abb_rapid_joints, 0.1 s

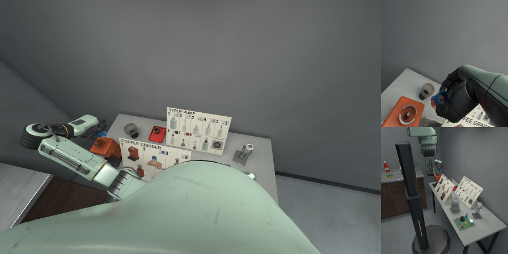R joints -76 37 84 -47 -109 67, 368 566 333, 11 0 -99, 97 -20 11, 32, tips 19 29 148, 31 81 150, 8 81 150, -14 52 68. Torso joints 775. Base. Head 12 57. Camera 98 15 961, 53 11 -84, 20 -98 0
MoveAbsJ [-76.4,36.7,83.9,-46.7,-109.4,67.4], vmax, fine, tool0;
g_MoveTo 32.3;
Set_thumb [19.4,29.5,148.2];
Set_index [31.1,80.7,149.6];
Set_middle [7.9,81.0,149.7];
Set_ring [-13.8,51.9,67.8];
Set_torso [774.7];
Set_base [0.0,0.0,0.0];
Set_head [11.5,57.3];

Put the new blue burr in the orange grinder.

MoveAbsJ [-78.4,40.5,73.1,-45.2,-106.0,74.3], vmax, fine, tool0;
g_MoveTo 17.4;
Set_thumb [23.2,62.8,137.0];
Set_index [28.9,65.0,144.7];
Set_middle [7.0,64.2,143.4];
Set_ring [-13.8,52.0,67.8];
Set_base [0.1,0.0,0.0];
Set_head [11.5,57.2];
